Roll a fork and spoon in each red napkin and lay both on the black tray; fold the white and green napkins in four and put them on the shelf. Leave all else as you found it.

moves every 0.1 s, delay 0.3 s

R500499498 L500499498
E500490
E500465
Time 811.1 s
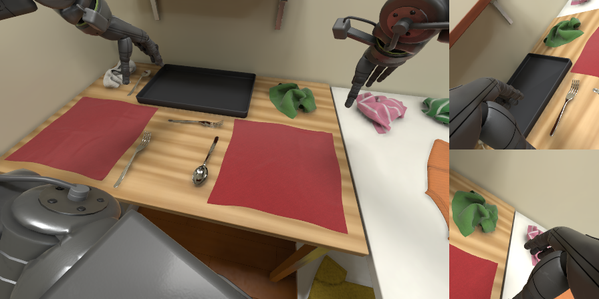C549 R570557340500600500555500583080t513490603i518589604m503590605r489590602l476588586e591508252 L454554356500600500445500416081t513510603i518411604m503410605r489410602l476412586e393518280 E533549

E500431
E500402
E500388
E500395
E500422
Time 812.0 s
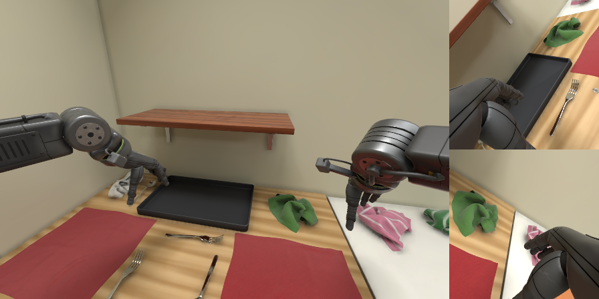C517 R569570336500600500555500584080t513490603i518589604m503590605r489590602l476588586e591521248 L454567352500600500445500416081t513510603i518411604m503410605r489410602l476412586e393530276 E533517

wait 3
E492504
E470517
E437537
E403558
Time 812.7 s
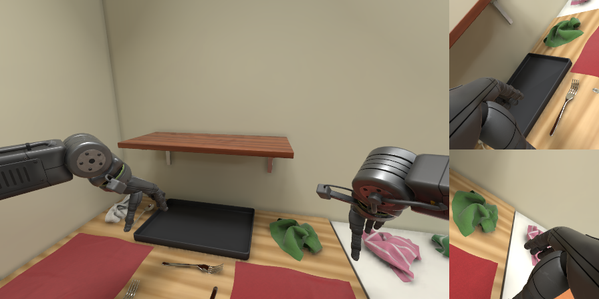C514 R569571336500600500555500584080t513490603i518589604m503590605r489590602l476588586e591522248 L454568352500600500445500416081t513510603i518411604m503410605r489410602l476412586e393531276 E533514

E376573
L501499499 E362581
E365580
E382569
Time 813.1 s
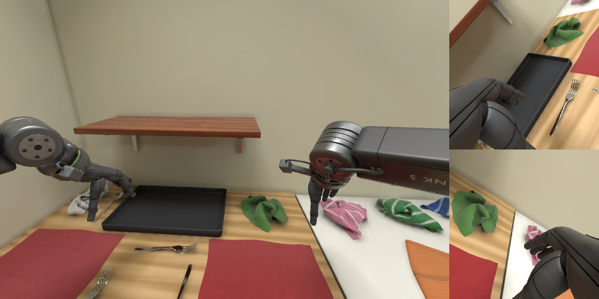C523 R539567350500600500531500595080t513490603i518589604m503590605r489590602l476588586e583518271 L423564335500600500469500405081t513510603i518411604m503410605r489410602l476412586e384528246 E518523

E414551
hold
hold
hold
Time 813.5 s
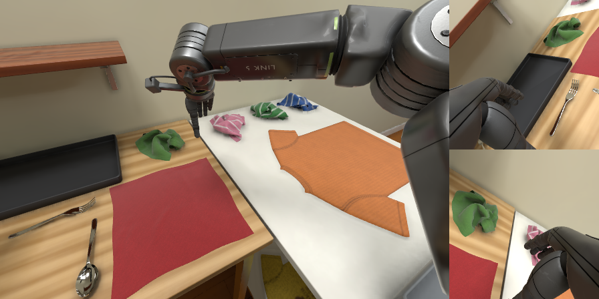C541 R469560354500600500477500597080t513490603i518589604m503590605r489590602l476588586e548511309 L378557282500600500523500403081t513510603i518411604m503410605r489410602l476412586e390521185 E487542

hold
hold
hold
hold
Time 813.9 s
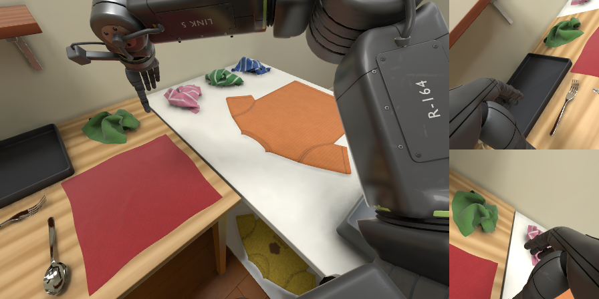C546 R455558350500600500466500594080t513490603i518589604m503590605r489590602l476588586e538510315 L373555268500600500534500406081t513510603i518411604m503410605r489410602l476412586e397519173 E480546

R501499500
R501496500e499497500 L501495499e499496501
R501490500e499492500 L501490499e499491501
R502484499e499485500 L501483499e499484501
R502478499e500479500 L502478499e499479501
R502472499e499475500 L502472499e499475501
R501467499e499473499 L502467499e499473501
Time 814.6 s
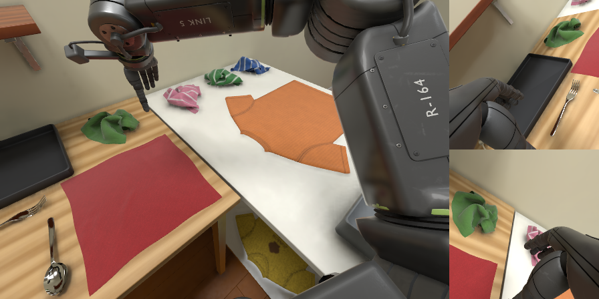C546 R454558350500600500466500594080t513490603i518589604m503590605r489590602l476588586e538509315 L373555267500600500534500406081t513510603i518411604m503410605r489410602l476412586e397518173 E480546

R501469499e499473500 L501469500e499473501
R501470499e499473500 L501470500e499473501
R502473500e499473500 L502473500e499473501
R502473500e499474500 L502472499e499473501
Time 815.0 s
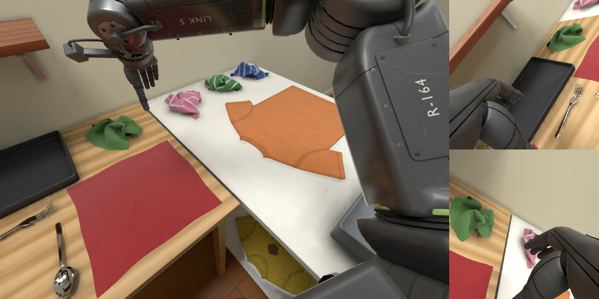C546 R454557350500600500466500594080t513490603i518589604m503590605r489590602l476588586e538508315 L373554267500600500534500406081t513510603i518411604m503410605r489410602l476412586e397518173 E480546

R502473499e499474500 L502472499e500474501
R502474499e499475500 L501473499e499475501
R502475499e499476500 L501475499e499475501
R501474499e499476500 L501475499e499476501
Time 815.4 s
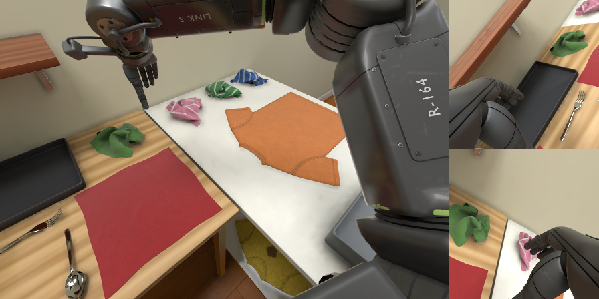C546 R454557350500600500466500594080t513490603i518589604m503590605r489590602l476588586e538509315 L373554267500600500534500406081t513510603i518411604m503410605r489410602l476412586e397519173 E480546

R501475499e499476501 L502475499e499476501
R501474499e499475500 L502474499e499475501
R502474499e499475500 L502474499e499474501
R502473500e499475500 L502474499e499474501
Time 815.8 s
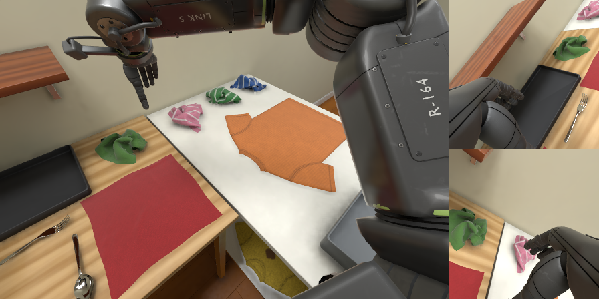C546 R454557350500600500466500594080t513490603i518589604m503590605r489590602l476588586e538508315 L372554267500600500534500406081t513510603i518411604m503410605r489410602l476412586e397518173 E480546

R502474500e499475501 L502474499e499474501
R502474500e499474501 L502473499e499474501
R502473499e499474500 L501473500e499473501
R502473499e499474500 L501473500e499474501
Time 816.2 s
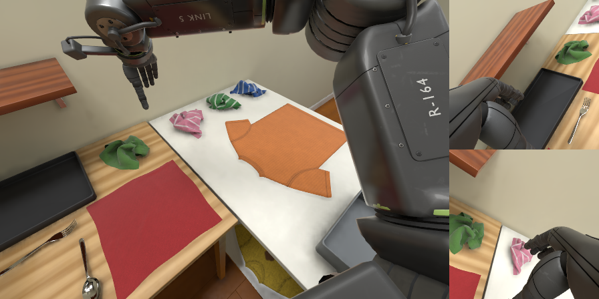C546 R454557350500600500466500594080t513490603i518589604m503590605r489590602l476588586e538508315 L373554267500600500534500406081t513510603i518411604m503410605r489410602l476412586e397518173 E480546

R501473499e499475500 L501473499e499474501
R501476499e499475501 L502475499e499474500
R501480499e499476502 L502479499e500474500
R502486499e499482501 L502485499e499481500
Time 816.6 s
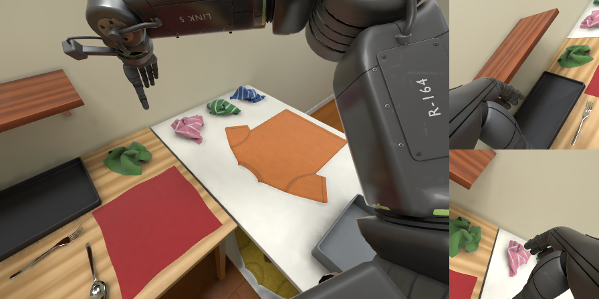C546 R455557350500600500466500594080t513490603i518589604m503590605r489590602l476588586e538509315 L373554267500600500534500406081t513510603i518411604m503410605r489410602l476412586e397519173 E480546

R502492499
hold
hold
hold
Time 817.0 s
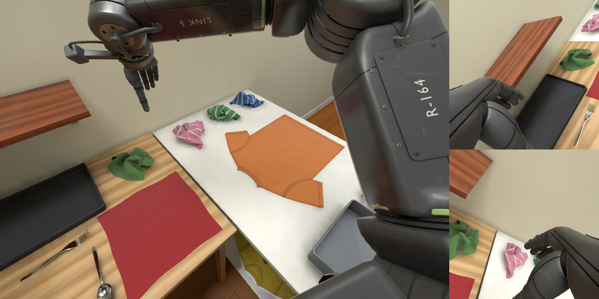C546 R454559350500600500466500594080t513490603i518589604m503590605r489590602l476588586e538509315 L373556267500600500534500406081t513510603i518411604m503410605r489410602l476412586e397519173 E480546

B499501508
B496503523
B493505541
B490506555
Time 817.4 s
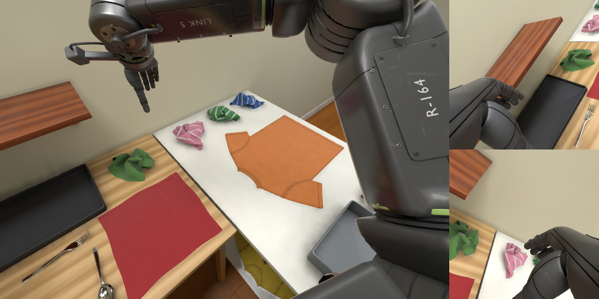C546 R454559350500600500466500594080t513490603i518589604m503590605r489590602l476588586e538509315 L373556267500600500534500406081t513510603i518411604m503410605r489410602l476412586e396519172 E480546

B488507565
B488508569
B488508567
B489507560
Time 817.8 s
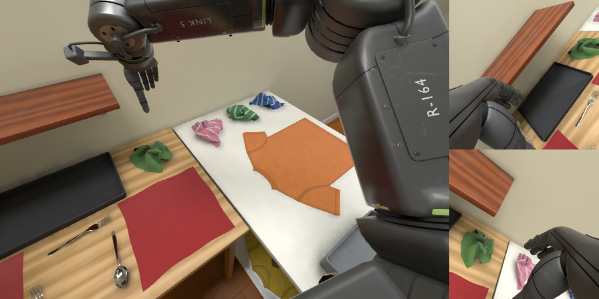C546 R454559350500600500466500594080t513490603i518589604m503590605r489590602l476588586e538509314 L373556267500600500534500406081t513510603i518411604m503410605r489410602l476412586e397519172 E480546

B491505549
B495504534
B498502516
hold
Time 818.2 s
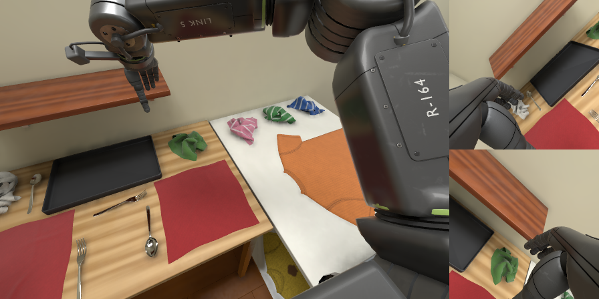C545 R455558350500600500466500594080t513490603i518589604m503590605r489590602l476588586e539510315 L373556268500600500534500406081t513510603i518411604m503410605r489410602l476412586e397519173 E480546

hold
hold
hold
hold
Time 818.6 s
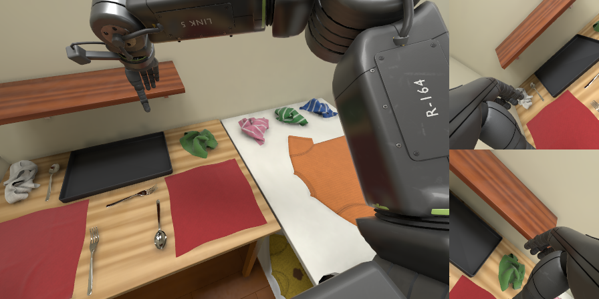C546 R455559351500600500466500594080t513490603i518589604m503590605r489590602l476588586e538510315 L373556268500600500534500406081t513510603i518411604m503410605r489410602l476412586e397519173 E480546

hold
hold
hold
E501501
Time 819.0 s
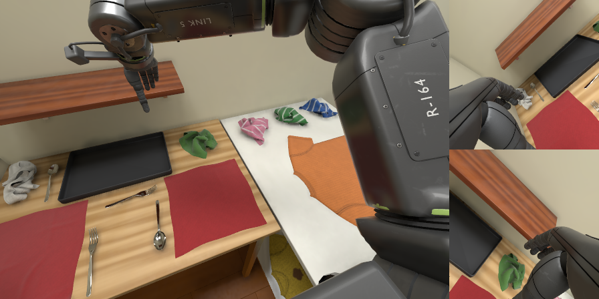C546 R454558350500600500466500594080t513490603i518589604m503590605r489590602l476588586e538509315 L373556267500600500534500406081t513510603i518411604m503410605r489410602l476412586e397519173 E480546

E516509
E542524
E568539
E578545
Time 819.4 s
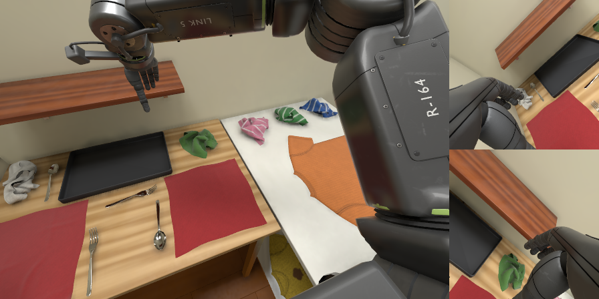C546 R456558351500600500467500594080t513490603i518589604m503590605r489590602l476588586e539509314 L373555269500600500533500406081t513510603i518411604m503410605r489410602l476412586e396519174 E481546

E563536
hold
hold
hold
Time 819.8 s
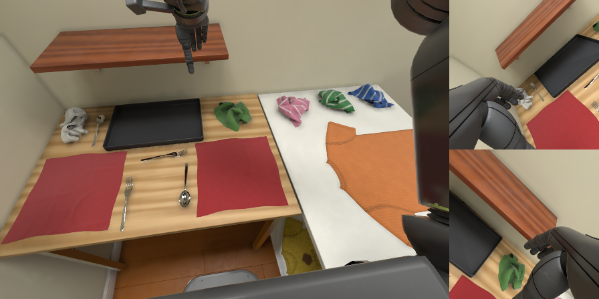C555 R491555361500600500494500600080t513490603i518589604m503590605r489590602l476588586e561506303 L389552305500600500506500400081t513510603i518411604m503410605r489410602l476412586e385516207 E497555

hold
hold
hold
hold
hold
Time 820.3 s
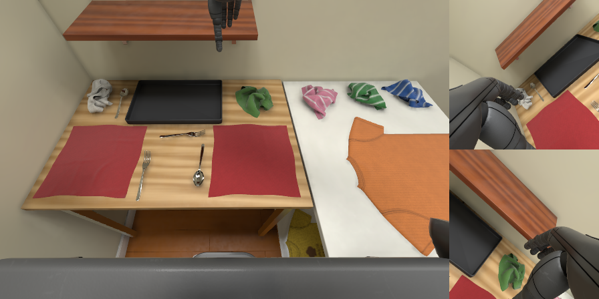C557 R498555362500600500500500600080t513490603i518589604m503590605r489590602l476588586e565506300 L393552312500600500500500400081t513510603i518411604m503410605r489410602l476412586e383515215 E500557

Ri501500500r500491501l500498501
Rm501500500r500464495l502480506
Ri502500500m502500500r502446473l505455497
Rr502456456l506448473
Rl504467460
hold
Rl500500488
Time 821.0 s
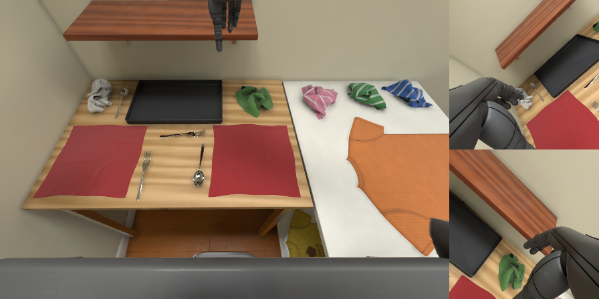C557 R498555362500600500500500600080t513490603i520589604m505590605r491536578l481543583e565506300 L393552312500600500500500400081t513510603i518411604m503410605r489410602l476412586e383515215 E500557

Rr500500498
Rr500501496l500500498
Rl501500498 Li501500500r500509501l500502501
Lm501500500r500536496l502520506
Rl500500499 Li502500500m502500500r502554473l505545497
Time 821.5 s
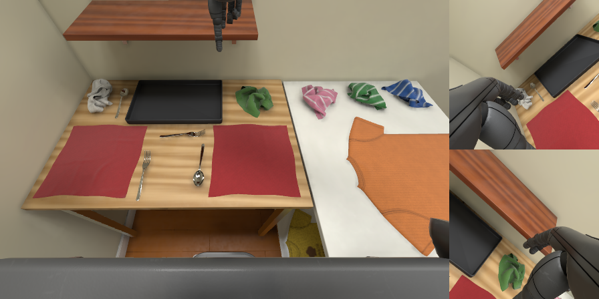C557 R498555362500600500500500600080t513489603i520589604m505590605r491533559l482532553e565506300 L393552312500600500500500400081t513510603i518411604m503410605r489410602l476412586e383515215 E500557

Lr502544457l506552473
Lr502521462l504533460
Ll502511468
Ll500500488
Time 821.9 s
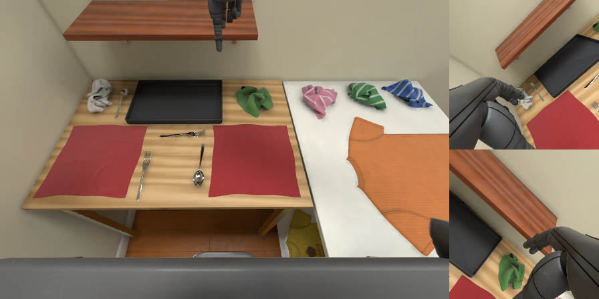C557 R498555362500600500500500600080t513489603i520589604m505590605r491534556l482532550e565506300 L393552312500600500500500400081t513510603i519411604m505410605r490457588l479446589e383515215 E500557

Lr500500498l501500498
R500500498500500501500 Lr500500498l500500498
R496503495497500504500 Ll500500498
R489509491493501509500e499505503 Lr500500498
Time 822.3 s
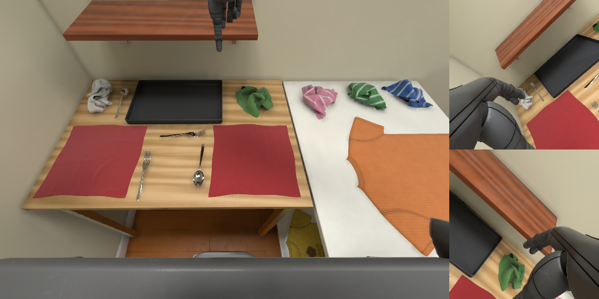C557 R498555362500600500500500600080t513489603i520589604m505590605r491534555l482533550e565506300 L393552312500600500500500400081t513511603i520411604m505410605r491467559l482468552e383515215 E500557

R480515485488502516500e499508505 Ll500499499
R471520478482504523500e500511507
R461520472476506530500e501516510 Lr500499499
R454517467470510537500e502520512
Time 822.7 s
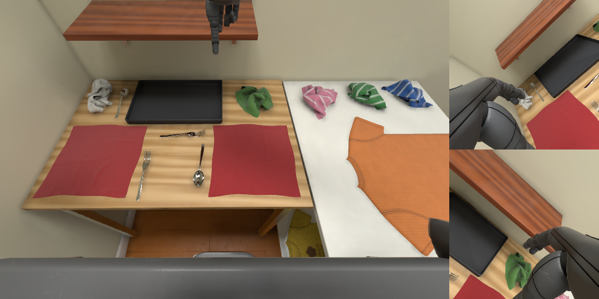C557 R494557359491599493501507600080t513489603i520589604m505590605r491534555l482533550e565507301 L393552312500600500500500400081t513511603i520411604m505410605r491467557l482468550e383515215 E500557

R448511464463514542500e502523513
R445501465457520547500e503526513
R445490471450525549500e503531514
R449479482444532550500e504535514
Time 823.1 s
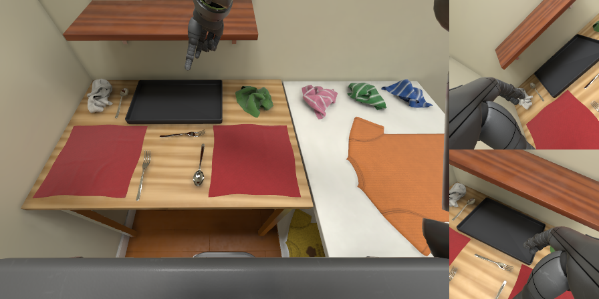C557 R480563350458586470502534594080t513489603i520589604m505590605r491534555l482533550e565511303 L393552312500600500500500400081t513511603i520411604m505410605r492466556l482467550e383515215 E500557

R458473498437537550500e504538514
R470473517431542548500e505539512
R485482536425546545500e505542511
R499497551420549540500e505543509
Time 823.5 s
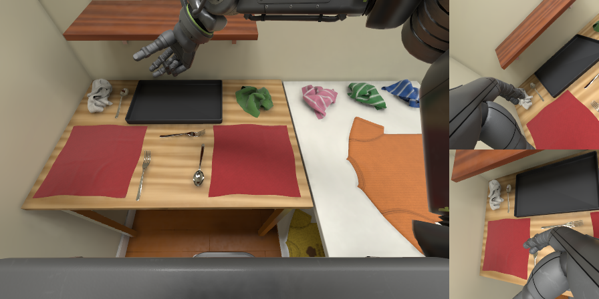C557 R457556340409512461489585551080t513489603i520589604m505590605r491534555l482533550e566523308 L393552312500600500500500400081t513511603i520411604m505410605r492466556l482467550e383515215 E500557

R513520559417551535500e505543507
R525544558415551530500
R533569548414550525500
R536587531414548520500e504543501
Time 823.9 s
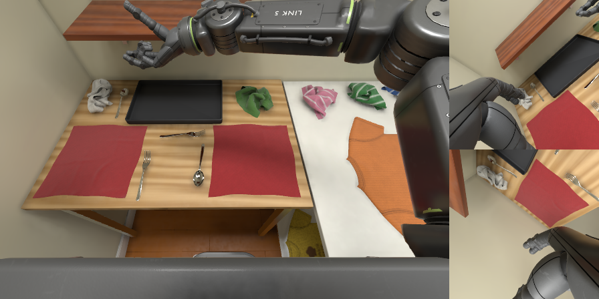C557 R454551358415459534452586482080t513489603i520589604m505590605r491534555l482533550e568537312 L393552312500600500500500400081t513511603i520411604m505410605r492466556l482467550e383515214 E500557

R537599509415545514500e504542499
R535602487418541509500e503537498
R531598467423536505500e502532497
R525586453429531502500e501529496
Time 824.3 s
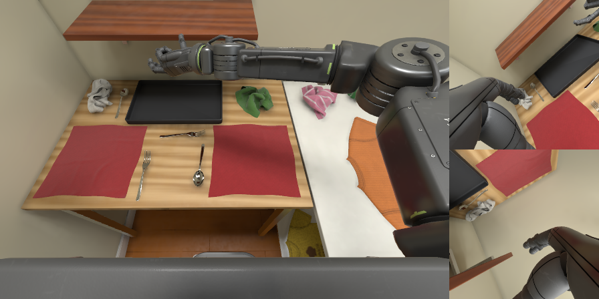C557 R467580374461514591414531459080t513489603i520589604m505590605r491534555l482533550e570552312 L393552312500600500500500400081t513511603i520411604m505410605r492466556l482467550e383515214 E500557

R520571444436526500500
R515555441443520498500
R512540444452516497500
R509527452461512497500
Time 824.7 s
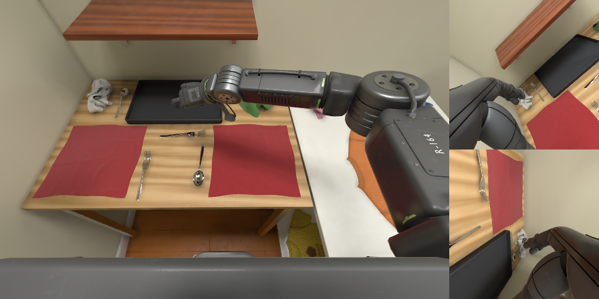C557 R477614359491583556401499484080t513489603i520589604m505590605r491534555l482532550e571563311 L393552312500600500500500400081t513511603i520411604m505410605r492466556l482467550e383515214 E500557

R507517463471508498500
R504509475481505498500
R503504486490502499500
R501501494
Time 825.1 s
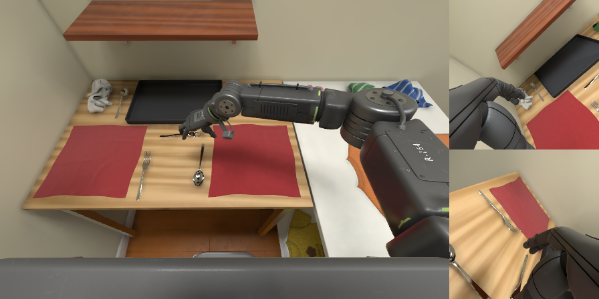C557 R481626341499600509400499502080t513489603i520589604m505590605r491534555l482532550e572568309 L393552312500600500500500400081t513511603i520411604m505410605r492466556l482467550e383516215 E500557

hold
hold
hold
hold
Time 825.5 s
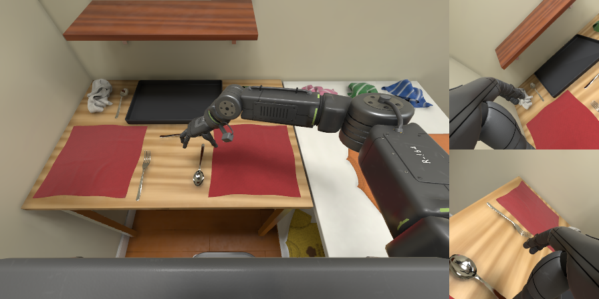C557 R481628337500600500400500504080t513489603i520589604m505590605r491534555l482532550e572570309 L393552312500600500500500400081t513511603i520411604m505410605r492466556l482467550e383516215 E500557

hold
R502499499
hold
R502498498
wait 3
R501502499t500501501i500498501m500499500 L504507503t500499501i500502501m500501500
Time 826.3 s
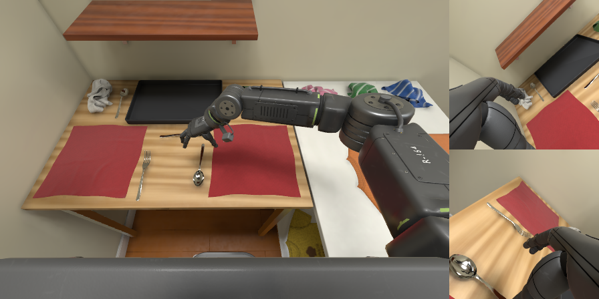C557 R482627337500600500400500504080t513489603i520589604m505590605r491534555l482532550e572569309 L393552312500600500500500400081t513511603i520411604m505410605r492466556l482467550e383516214 E500557

R501505499t500503501i500497501m500497500 L507515509t500497501i500503501m500503500
R500508499t500506502i500494502 L511524515t500494502i500506502
R500510500t500517504i500489502m500491501r500500498l501501498 L513530520t500483504i500511502m500509501r500500498l500500498
R499512499t500504500i500497500m500496500r501500500l501500500 L516536523t500496500i500503500m500504500r500500499l500501500
R499513499t500505501i500499500m500497500r501500500 L517540525t500493501i500501500m500504500
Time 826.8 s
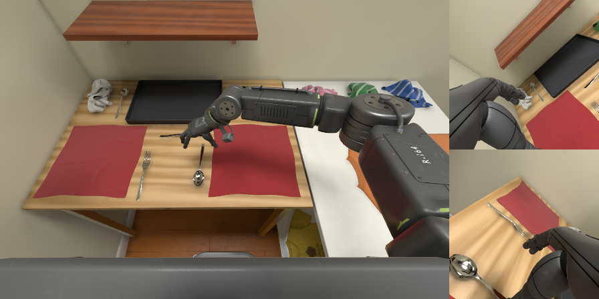C557 R482628337500600500400500504080t513491604i520587605m505588605r491534555l482532550e571570309 L394555314500600500500500400081t513509604i520413605m505412605r492466556l482467550e382516218 E500557

R499514498t500517501i500495501m500491500r500500499l500500499 L518543527t500482501i500506501m500510500r500500498l501500499
R499515499t500499499i500498499m500496500r499500501l500500501 L519546529t500501499i500502499m500504500r500500501l501500501
R499516499t500500498i500500499m500496500 L520548531t500501498i500500499m500504500e486534546
R499516499t500497497i500500498m500496499r500500501l500500501 L521549532t500505497i500499498m500504499l500500501e488542548
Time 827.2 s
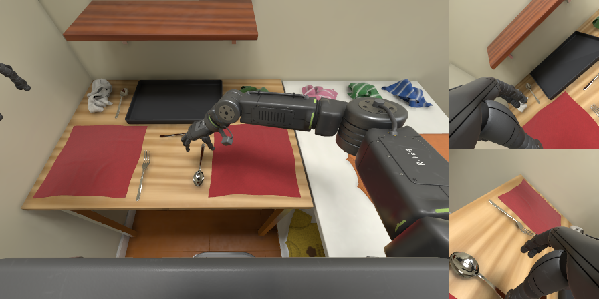C557 R481632337500600500400500504070t513499605i520581606m505583606r492534555l483533550e571572308 L398566321500600499500499400070t513501605i520419606m505418605r492466555l482468550e380517225 E500557

R499515499t500503499i500498500 L519548531t500498499i500502500e495527546
R500515499t500502500i500495500m500495500 L518547530t500498500i500505500m500505500e505505548
R500514498t500504500i500495500m500495500 L518546530t500496500i500505500m500505500
R500515498i500495500m500495501 L520546530i500505500m500505501
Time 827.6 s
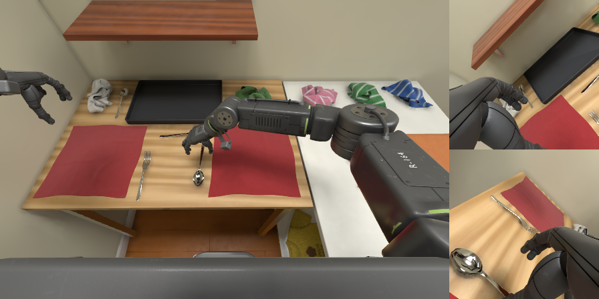C557 R480639337500600500400500504059t513505605i520578605m505575605r492534556l482533550e569576307 L406585333500600499500499400059t513495605i520422605m505426605r492466556l482467550e375530244 E500557

R499514499i500496500m500495500 L521545529i500504500m500505500
R499514499500501500500t500503500i500494500m500495500 L520543528t500497500i500506500m500505500
R499512499t500504500i500496500m500495500 L518539525t500496500i500504500m500505500
R499511498t500504500i500496500m500495500 L515535522i500504500m500504500
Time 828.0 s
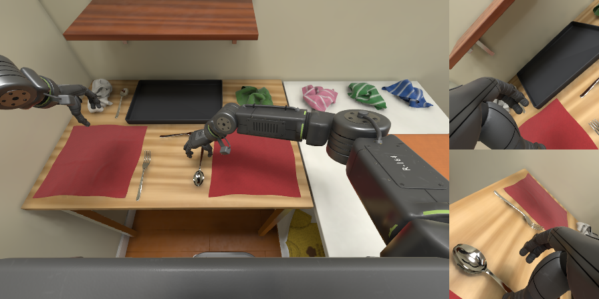C557 R480643337500600500400500504050t513508605i520573605m505570605r492534556l482533550e567578307 L411599343500600499500499400051t513492605i520427605m505431605r492466556l482467550e378526258 E500557

R499508499t500504500i500495500 L513529518t500496500i500505500m500503500
R500506499t500504500i500495500 L511523515t500496500i500505500
R501504499t500505499i500497499m500497499 L507514509t500496500i500504500e511506519
Rt501517496i499492498m500491497r500500498l500500498 L504506504t500490498i500505499m500505498r500500499l500500499e507500510
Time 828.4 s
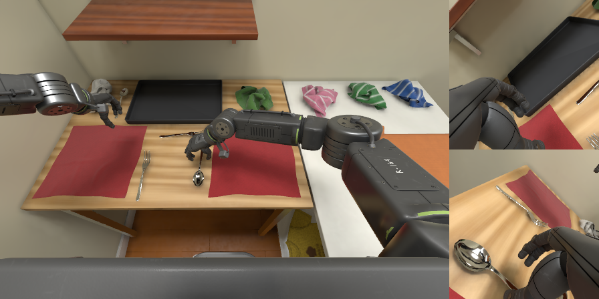C557 R479648336500600500400500505039t513513605i520567606m505563605r492534556l482533550e565581305 L417615353500600499500499400040t513488605i520433606m505437605r492466556l482467550e386529276 E500557

R501500498t500501500i500499500m500499500r499500500l500500499 Lt500499500i500501500m501500500r500500499l500499500
Rm500503501r500500501l501500500 Lt499500500m500499500r500499500l500500501
Rr500500501l500500501 L501499499r500500501l500500501
Rt500498500i501500500m500502500 Lt500501500
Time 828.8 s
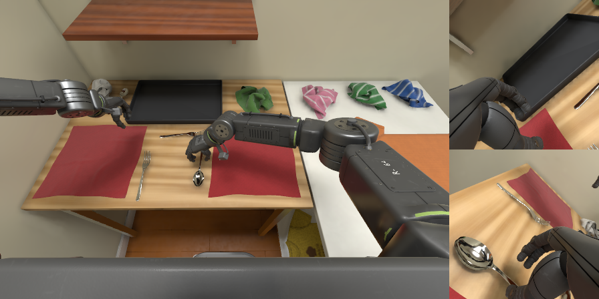C557 R479650336500600500400500505022t513523603i519559604m505557604r492534555l482533549e565582305 L419620356500600500500500400028t513481604i520439605m505441604r492466555l482467550e388530280 E500557

R501503499i500499500
R501508498t500502500m500499500
R501514497t500504500i500498500m500498500
R501517497500499500500t500500501i500499500m500500501e494508496
